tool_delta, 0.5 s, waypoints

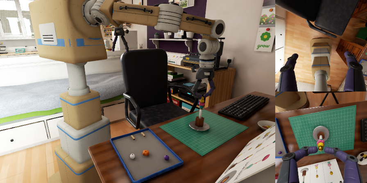R 300 289 722, 0 100 0, 93 0 36, 15, tips 0 -16 130, 0 15 131. L -127 101 1208, 0 100 0, 75 0 -67, 126, tips 0 75 146, 0 -74 147. Base. Camera 451, -1 33 94, 100 2 0

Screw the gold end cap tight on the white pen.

R500500500500500362499t500500500i500500500 L500500500500500500500
